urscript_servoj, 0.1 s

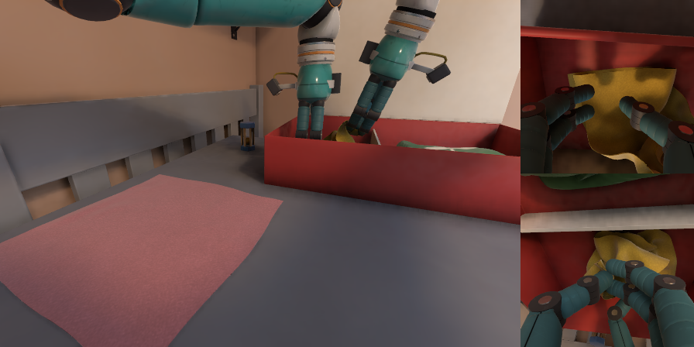R joints 113 55 -85 79 -81 63 62, 648 -111 888, 23 24 -94, -95 27 -16, 0, tips 0 -3 141, 12 7 145, -12 5 145. L joints 106 19 -60 47 -103 93 36, 614 -27 844, -1 -5 -100, 98 -22 0, 25, tips 0 21 145, 12 -21 146, -12 -21 146. Torso joints 401. Base. Head 8 22. Camera 190 13 965, 92 13 -37, 14 -99 0
servoj([1.9692, 0.9513, -1.4861, 1.3706, -1.4184, 1.1040, 1.0893]) # right
rq_move(255) # right
set_thumb([0.000, -0.003, 0.141]) # right
set_index([0.012, 0.007, 0.145]) # right
set_middle([-0.012, 0.005, 0.145]) # right
servoj([1.8514, 0.3268, -1.0419, 0.8196, -1.8047, 1.6200, 0.6273]) # left
rq_move(205) # left
set_thumb([0.000, 0.021, 0.145]) # left
set_index([0.012, -0.021, 0.146]) # left
set_middle([-0.012, -0.021, 0.146]) # left
set_torso([0.401])
set_base([0.000, 0.000, 0.0000])
set_head([0.1380, 0.3838])

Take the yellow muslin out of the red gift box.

set_thumb([0.000, 0.010, 0.134]) # right
set_index([0.012, -0.008, 0.138]) # right
set_middle([-0.012, -0.008, 0.139]) # right
servoj([1.8397, 0.3299, -1.0512, 0.8432, -1.8161, 1.6128, 0.6525]) # left
rq_move(204) # left
set_base([0.000, 0.000, 0.0001])
